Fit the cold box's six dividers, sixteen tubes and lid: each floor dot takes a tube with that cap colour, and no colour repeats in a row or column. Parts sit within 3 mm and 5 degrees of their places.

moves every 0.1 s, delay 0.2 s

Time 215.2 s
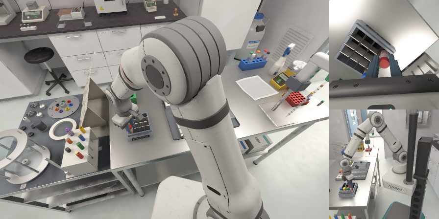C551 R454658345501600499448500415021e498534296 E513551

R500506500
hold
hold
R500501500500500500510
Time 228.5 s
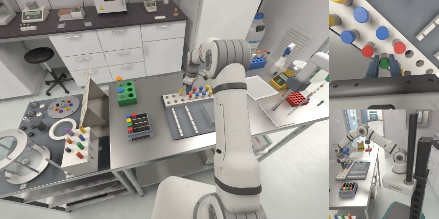C551 R533666416500600500446500416021e534558336 E513551

R490465493
R481463485
R469473475
R461486469
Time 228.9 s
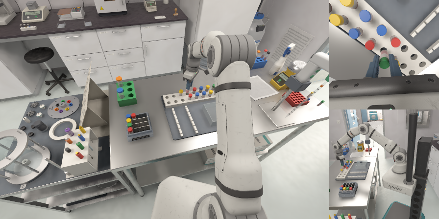C551 R531656415500600500446500416021e533554332 E513551

R456496466500499500500
R455497465
R455497464
R455497465
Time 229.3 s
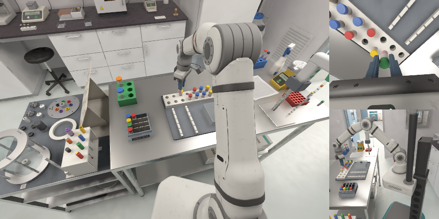C551 R514648402501600500447501415021e525542320 E513551

R455498466
R456497466499499500500
R456497465
R456497465
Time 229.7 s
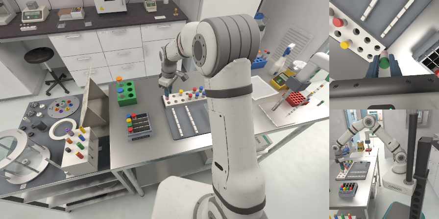C551 R498647390501600500447501415021e519538314 E513551

R455498465
R455497466
R456497466500499501500
R458497467
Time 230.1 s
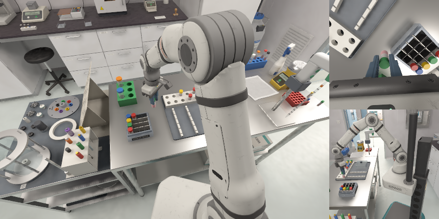C551 R479646376501600500447501415021e512535306 E513551

R464497472
R472498479
R483500487
R491500493
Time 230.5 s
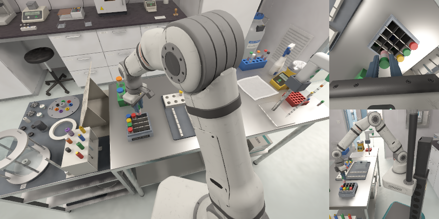C551 R462645363501600500448501414021e505533300 E513551

hold
hold
hold
R501508500
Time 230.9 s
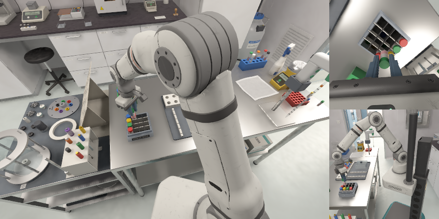C551 R457645360500600500448500414021e503533298 E513551

R501516499499499499500
R501522500
R501523500
R501525499
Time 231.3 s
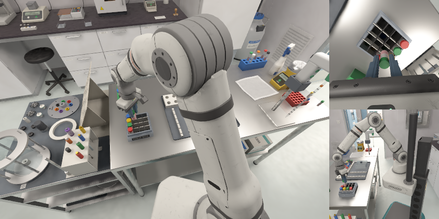C551 R457650360501600499449500414021e501535300 E513551

R500525499
R500521500
R500515501
R501510500
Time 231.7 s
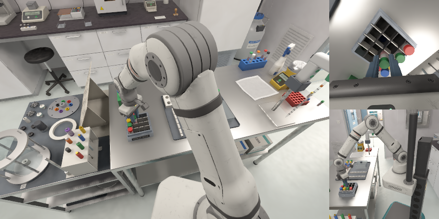C551 R457659359501600499449500414021e499538304 E513551

R500506500
hold
hold
R500501500500500500510
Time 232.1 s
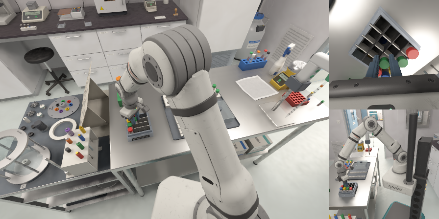C551 R457663360501600499449500414021e497540306 E513551

R500501500500500500507
hold
hold
R500494500
R500485500
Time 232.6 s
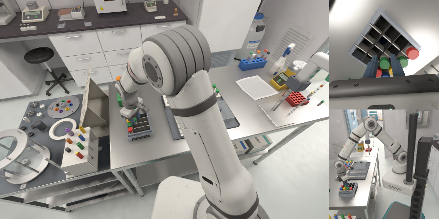C551 R457663359501600499449500414028e497540306 E513551

R506479506
R518480516
R530487526500501500509
R538495533
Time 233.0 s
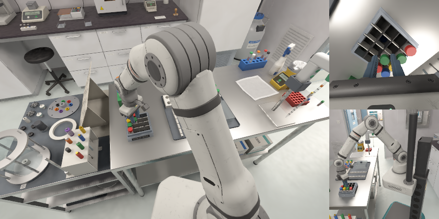C551 R458658360501600499449500414028e499538304 E513551

R541501536
R542502537501501500500
R542502537
R542502536
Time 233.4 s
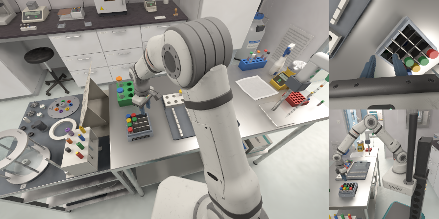C551 R475655374501600499448500414037e509539311 E513551

R542502536
R542502537500501500500
R542502537
R542502536
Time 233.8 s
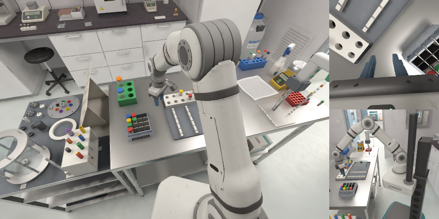C551 R490656387500600500448500415037e514541317 E513551

R541502536
R541502536501501500500
R537502533
R530501526
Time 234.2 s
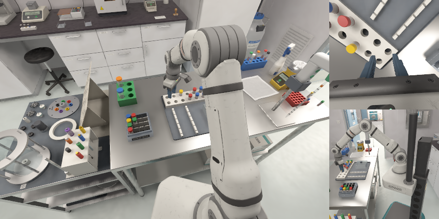C551 R510657404500600499447499415037e524549328 E513551

R521500517
R512500510
R505500505
hold
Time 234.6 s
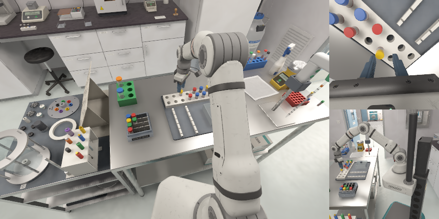C551 R521658413500600500446500416037e529554332 E513551

hold
hold
hold
R500506500
R501512500
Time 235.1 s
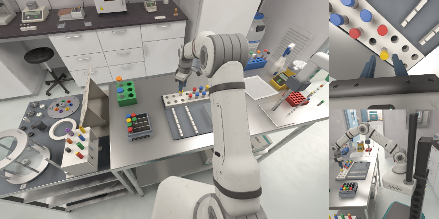C551 R522658414500600500446500416037e529554332 E513551

R501518500
R500519500
R500515499
R500509499500500500480
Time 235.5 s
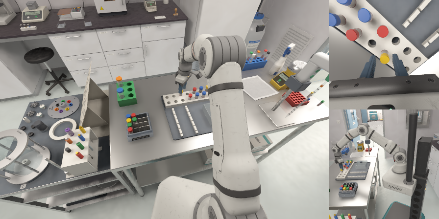C551 R522664414500600500446500416037e529557334 E513551

R500504500
hold
hold
hold
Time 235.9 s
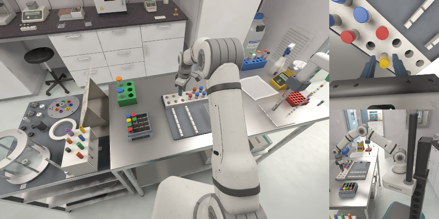C551 R522667414500600500446500416028e529558335 E513551

hold
hold
R500500500500500500495
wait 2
R500494499
R500487499
R500477499
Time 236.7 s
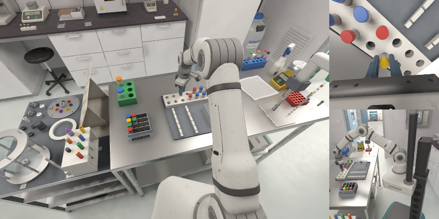C551 R522667414500600500446500416021e529558335 E513551

R499471498
R491465491
R481463482
R470473470
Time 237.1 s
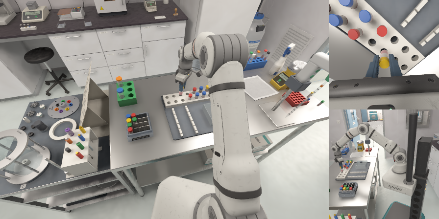C551 R522657413500600500446500416021e529554332 E513551

R463486463
R459495459499499500500
R458497458
R458497457
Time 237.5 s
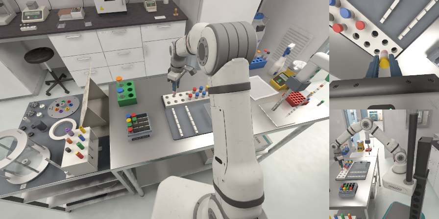C551 R506648399500600500446500416021e523542320 E513551

R458497458
R458497458
R458497459500499500500
R459497458
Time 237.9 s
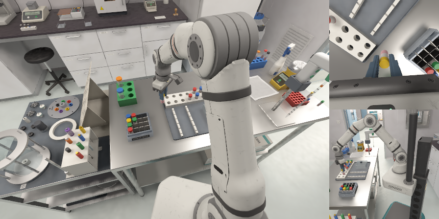C551 R491647384501600500447500415021e517537312 E513551

R459497458
R459497459
R459497460499499500500
R465497465
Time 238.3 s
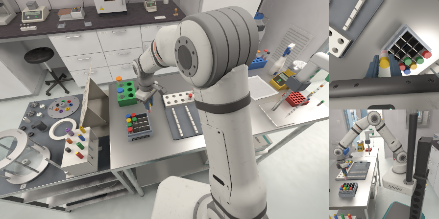C551 R474646367501600500447501415021e511533302 E513551

R473497472
R484499483
R491499491
hold
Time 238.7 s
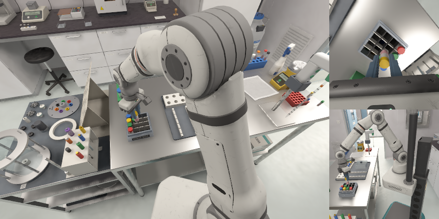C551 R460645354501600500448501414021e505530295 E513551

hold
R500500500
hold
R500501500
R500508500
R500516500501499501500
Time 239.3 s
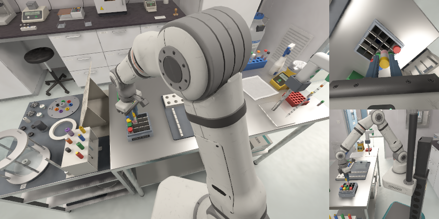C551 R459645353501600500448500414021e505531294 E513551

R500522500
R501524500
R501525500
R500525501
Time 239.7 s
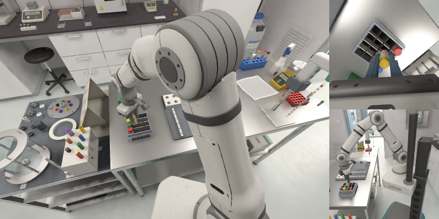C551 R459651353500600500449500414021e502533297 E513551

R500521501
R500516500
R500509500
R500506499
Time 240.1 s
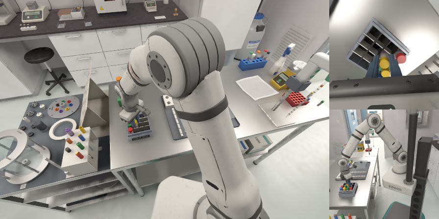C551 R459661353500600500449500414021e499536301 E513551

hold
hold
R500501500499500500510
R500501500499500500507
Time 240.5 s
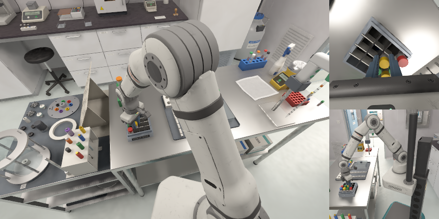C551 R459663353500600501449501414021e499537302 E513551

hold
hold
R500498500
R500489500
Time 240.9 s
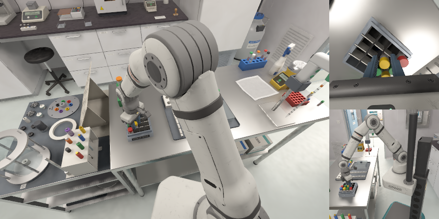C551 R459663353500600500449500414028e499537302 E513551

R503481501
R515479509
R529483519500501500509
R541491527
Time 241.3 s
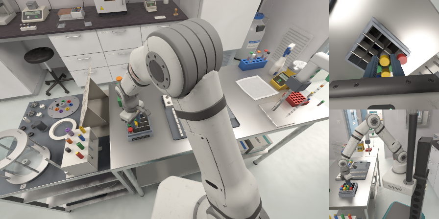C551 R460658353500600500449500414028e502535300 E513551

R547498531
R550501532
R550502532
R550502532500501499500
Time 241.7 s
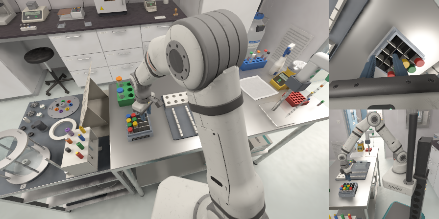C551 R477655364500600500448499414037e511534305 E513551

R550502532
R550502532
R549501532
R549501532
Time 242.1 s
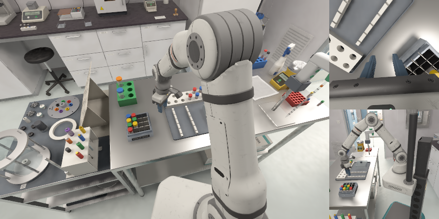C551 R498656377500600499447499415037e520536311 E513551

R549502532501501499500
R550502532
R550502532500501500500
R549501532
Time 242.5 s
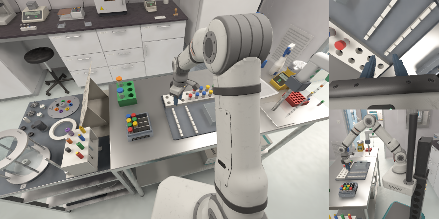C551 R515657388500600499447500415037e526539317 E513551

R548502531
R541501526
R532501521
R520500514501501499500
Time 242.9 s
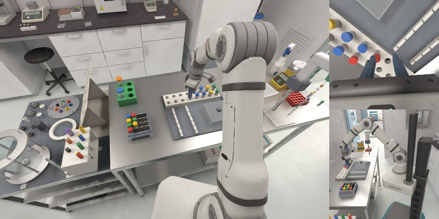C551 R538658402500600499446499416037e538547326 E513551

R511500507
hold
hold
hold
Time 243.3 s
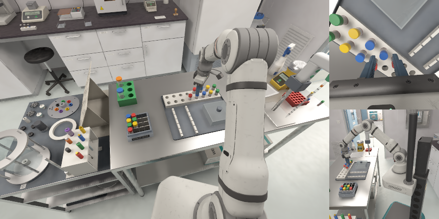C551 R546658407500600499446500416037e541549328 E513551

R500500500
R500501500
R500506500
R499513500500499500500
R499518500
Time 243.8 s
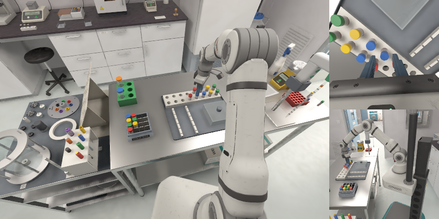C551 R546658407500600500446500416037e541550329 E513551

R499519500
R500515500
R500509500500500500480
R500504500
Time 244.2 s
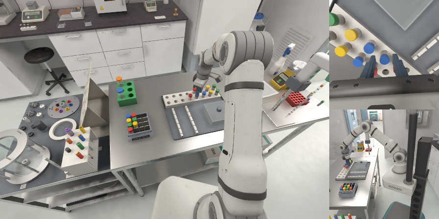C551 R546665407500600500446500416037e541553332 E513551

hold
hold
hold
hold
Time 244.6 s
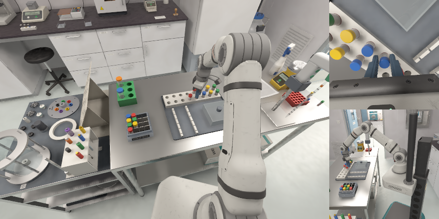C551 R546667407500600500446500416022e541553332 E513551

R500500500500500500495
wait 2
R500494500
R500487499
R500477499
R499471498
R491465493
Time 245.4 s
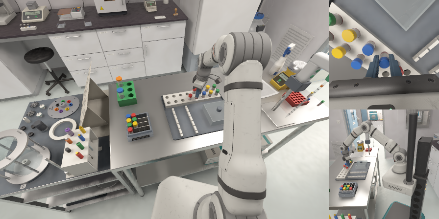C551 R546664407500600500446500416021e541551330 E513551

R481464486
R468474477
R460487470
R456496467
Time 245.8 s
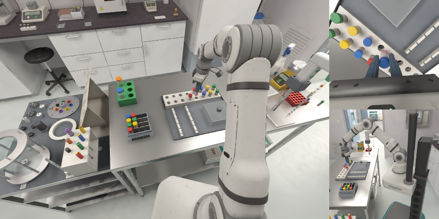C551 R542652405500600500446500416021e539545324 E513551

R455497467
R455497467499499501500
R455497467
R455498466
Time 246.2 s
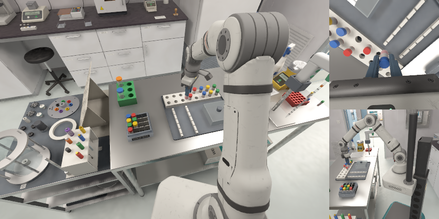C551 R522648391501600500446500416021e529536313 E513551

R455498466
R455497466
R456497467
R456497467500499500500
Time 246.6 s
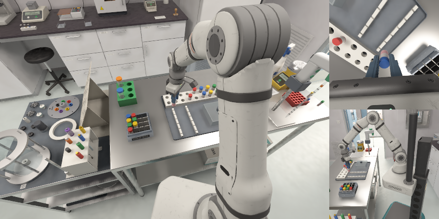C551 R504647377500600499447500415021e522531305 E513551

R455498467
R455498467
R455498467
R455497467
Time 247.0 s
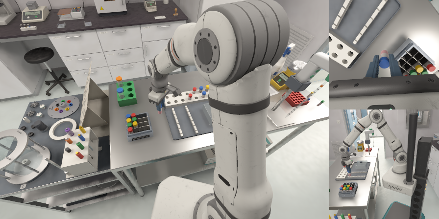C551 R487646366501600500448500415021e516529299 E513551

R457497468
R464498473
R473499480
R483499488
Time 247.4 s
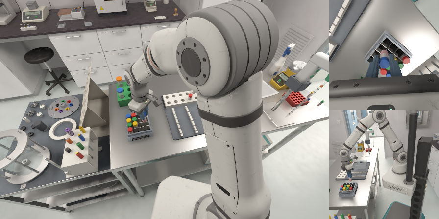C551 R467645351501600500448501415021e509528292 E513551

R491499493
hold
hold
R500500500
